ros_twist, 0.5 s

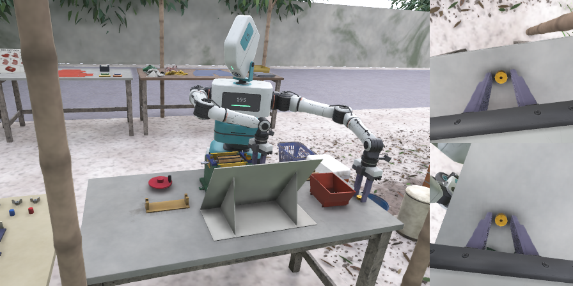R 308 111 18, 0 0 -100, 76 65 0, 40. L 478 575 16, 0 0 -100, 93 36 0, 41. Base. Camera 1764 -42 748, -93 -5 -37, -7 100 5

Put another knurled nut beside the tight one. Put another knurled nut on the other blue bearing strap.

right_twist: {linear: {x: 0.000, y: 0.000, z: 0.008}, angular: {x: 0.00, y: 0.00, z: 0.00}}
right_gripper: {position: 0.000}
left_twist: {linear: {x: 0.000, y: 0.000, z: 0.000}, angular: {x: 0.00, y: 0.00, z: 0.00}}
left_gripper: {position: 0.001}
cmd_vel: {linear: {x: 0.000, y: 0.000}, angular: {z: 0.000}}
